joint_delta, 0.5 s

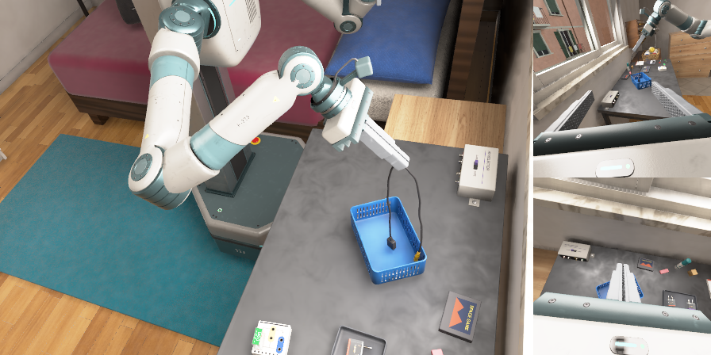R joints 65 71 -39 114 68 -83 34, 650 -471 293, 67 1 -74, 2 -100 0, 2. L joints 34 19 1 126 -97 84 -18, 562 89 310, 34 -92 -19, -94 -34 -4, 128. Torso joints 609. Camera 721 -1042 944, -35 55 -75, 92 35 -18

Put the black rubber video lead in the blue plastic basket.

R416523475621455528613498 L500500499500499500500500
